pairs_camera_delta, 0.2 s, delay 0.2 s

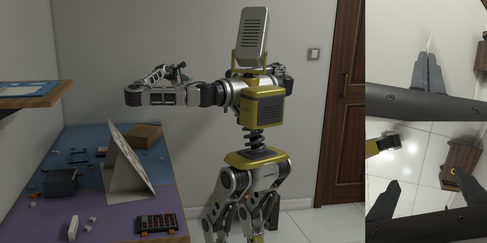R 270 -51 1887, 1 96 29, -56 -24 79, 80. L 20 -235 1847, 58 8 81, 19 95 -23, 0. Base. Camera 685, -1 -96 -29

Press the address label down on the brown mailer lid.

R: position x=+0 y=+0 z=+0 rotation rx=+0.0 ry=+0.0 rz=-0.1 | L: position x=-1 y=+0 z=+0 rotation rx=+0.0 ry=+0.0 rz=+0.0 grip=-1 | base forward=+27 left=+2 turn_left=+9.0
